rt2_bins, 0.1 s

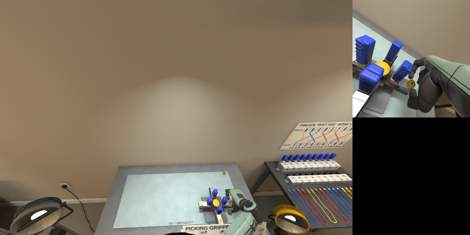R 482 -335 111, 0 0 -100, 100 -2 0, 13, tips 12 34 129, 34 77 131, 8 54 89, -13 48 80. Base. Camera 117 6 1071, 80 5 -60, 7 -100 0

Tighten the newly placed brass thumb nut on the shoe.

0 128 128 128 128 128 128 244 129 129 128 127 126 128 128 128 128 128 128 128 128 128 128
